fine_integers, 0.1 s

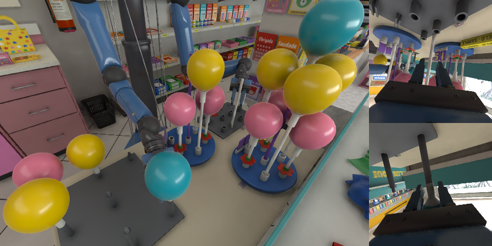R 810 -90 885, 94 0 -33, 0 100 0, 38. L 493 352 897, 64 -54 -54, 64 77 0, 30. Base. Camera 1042 -146 1314, -73 30 -62, 37 93 1
80996,-9043,88520,25,19052,-26,3767,49250,35241,89686,7437,20421,-4066,3038,0,0,0

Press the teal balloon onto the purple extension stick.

81022,-9038,88552,29,19055,-20,0,49260,35240,89681,7413,20427,-4073,3037,14,6,1
